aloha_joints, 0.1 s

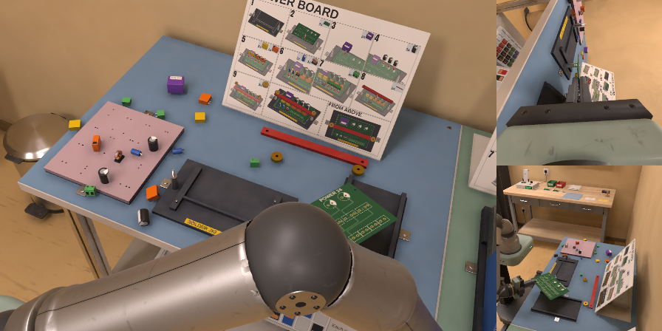R joints 60 50 -6 95 60 100 -63, 394 -316 85, 53 82 -21, 11 17 98, 2. Torso joints 504. Base. Camera -12 -298 760, 61 22 -76, 40 -92 6
[1.054, 0.875, -0.105, 1.663, 1.042, 1.747, -1.092, 0.02, 0.504, 0.000, 0.000, 0.000]

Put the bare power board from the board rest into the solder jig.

[1.078, 0.795, -0.097, 1.765, 1.143, 1.710, -1.082, 0.00, 0.504, 0.000, 0.000, 0.000]
